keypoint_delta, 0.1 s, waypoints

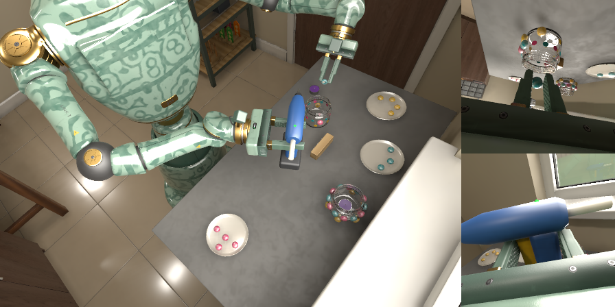R 73 589 399, 98 0 -20, -20 -1 -98, 51. L 192 704 682, -35 70 -62, 88 2 -48, 17. Base. Camera 1625, -13 84 52, 99 16 0

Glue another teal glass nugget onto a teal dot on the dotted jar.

R500498500499501495501502504 L512520517498502504506502500 B500500500
